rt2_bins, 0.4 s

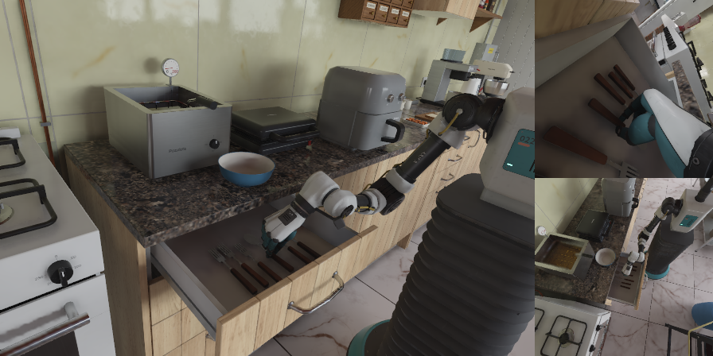R 514 -392 15, 3 -26 -96, 100 -1 4, 1, tips 14 35 124, 16 58 126, 6 44 66, -10 40 58, -21 40 53. Camera 1051 79 577, -65 -63 -43, -73 67 11

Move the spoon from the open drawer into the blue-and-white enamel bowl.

0 128 135 150 128 128 128 255 128 128 128 128 128 128 128 129 127 128 129 127 128 129 127
